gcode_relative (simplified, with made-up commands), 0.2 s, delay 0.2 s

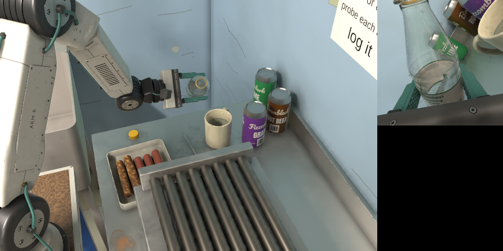R 764 325 122, 99 0 -14, -10 -67 -73, 58. Camera 499 -582 846, 17 71 -68, 96 -27 -4

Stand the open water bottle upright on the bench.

G91 G1 X-3.0 Y-8.2 Z1.6 A-6.4 B1.7 C-5.1 S52.7
